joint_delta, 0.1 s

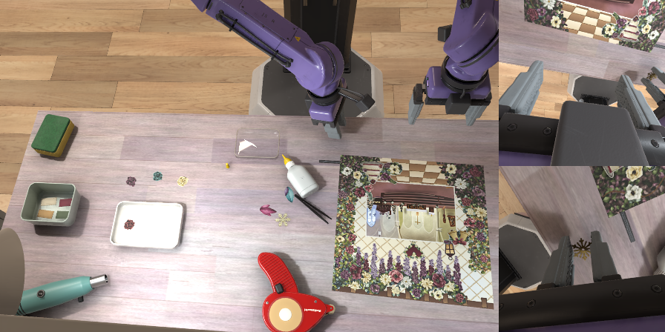R joints 118 11 56 93 106 59 -24, 494 41 43, 7 23 -97, 96 -29 0, 24. L joints 153 3 6 88 15 -77 29, 542 226 178, 0 0 -100, 0 -100 0, 94. Torso joints 588. Camera 1042 -18 993, -42 -12 -90, -8 99 -10

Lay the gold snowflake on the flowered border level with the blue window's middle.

R507502506498504513492499 L499500500500500500500500
